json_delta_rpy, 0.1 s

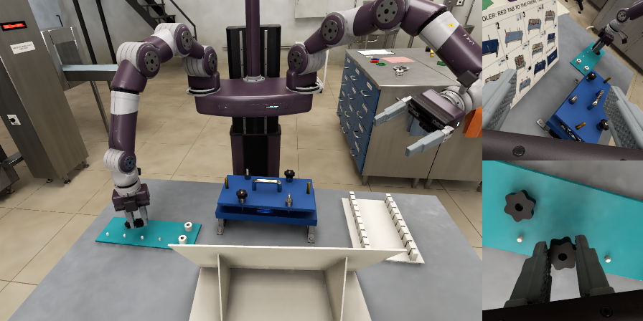R 477 -349 60, 1 -1 -100, -35 94 -1, 28. L 513 328 373, 27 -88 -40, -87 -40 29, 94. Base. Camera 1075 39 651, -85 -8 -52, -7 100 -4

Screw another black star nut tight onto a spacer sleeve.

{"right": {"position": {"x": 0.4, "y": 3.6, "z": 14.0}, "grip": 0.00}}
